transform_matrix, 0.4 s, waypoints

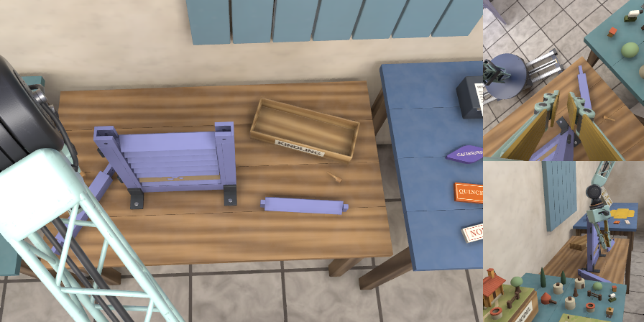R 650 339 258, -24 9 -97, 83 54 -15, 21. Camera 215 -14 1428, 36 -8 -93, -22 -98 0
matrix: -0.511 0.825 -0.239 0.650 0.835 0.543 0.089 0.339 0.203 -0.155 -0.967 0.258; gripper: 0.021

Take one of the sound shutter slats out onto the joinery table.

matrix: -0.231 0.881 -0.413 0.625 0.936 0.317 0.152 0.261 0.265 -0.351 -0.898 0.380
